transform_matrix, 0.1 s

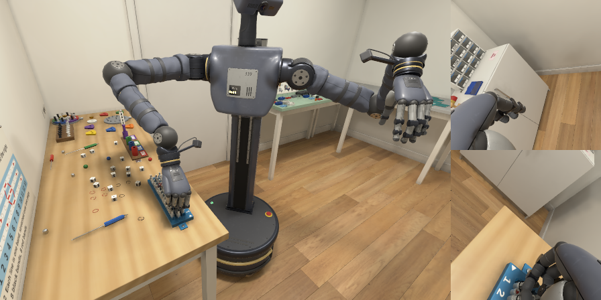R 543 -100 40, -1 -14 -99, 68 73 -11, 0, tips 17 41 107, 19 51 108, 7 44 67, -10 42 59, -21 41 54. L 390 459 320, 0 0 -100, -100 0 0, 96, tips 15 12 123, 21 -106 124, 4 -106 125, -13 -107 122, -28 -104 102. Base. Camera 1032 164 530, -86 -21 -47, -25 97 3
right matrix: -0.737 0.676 -0.009 0.543 0.670 0.729 -0.141 -0.100 -0.088 -0.110 -0.990 0.040; gripper: 0.000; thumb: 0.017 0.041 0.107; index: 0.019 0.051 0.108; middle: 0.007 0.044 0.067; ring: -0.010 0.042 0.059; little: -0.021 0.041 0.054
left matrix: -0.001 -1.000 0.000 0.390 -1.000 0.001 -0.001 0.459 0.001 0.000 -1.000 0.320; gripper: 0.096; thumb: 0.015 0.012 0.123; index: 0.021 -0.106 0.124; middle: 0.004 -0.106 0.125; ring: -0.013 -0.107 0.122; little: -0.028 -0.104 0.102
base: 0.000 0.000 0.000

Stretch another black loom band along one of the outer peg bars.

right matrix: -0.729 0.679 0.083 0.542 0.653 0.727 -0.211 -0.100 -0.204 -0.100 -0.974 0.040; gripper: 0.001; thumb: 0.018 0.044 0.105; index: 0.020 0.047 0.106; ring: -0.010 0.041 0.060
left matrix: 0.000 -1.000 0.000 0.390 -1.000 0.000 -0.001 0.459 0.001 0.000 -1.000 0.320
